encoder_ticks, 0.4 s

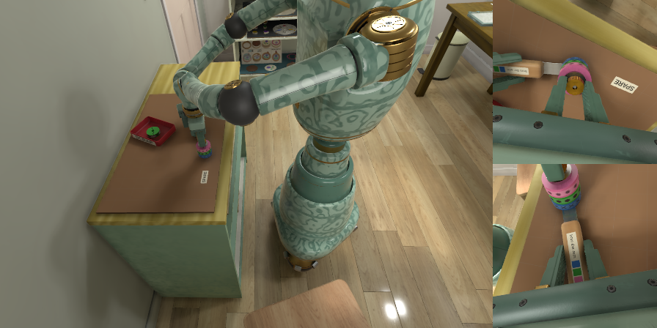R joints 62 28 -85 61 -79 65 -106, 501 -87 28, -12 69 -71, 99 16 0, 27. L joints 84 8 -105 74 108 -84 94, 485 17 79, 0 0 -100, -2 100 0, 24. Torso joints 374. Base. Camera 397 739 728, -6 -67 -74, -99 15 -6
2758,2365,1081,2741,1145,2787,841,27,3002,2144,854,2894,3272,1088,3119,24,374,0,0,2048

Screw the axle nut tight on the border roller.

2756,2366,1084,2741,1148,2787,837,0,2963,2155,916,2899,3240,1037,2559,0,374,0,0,2048
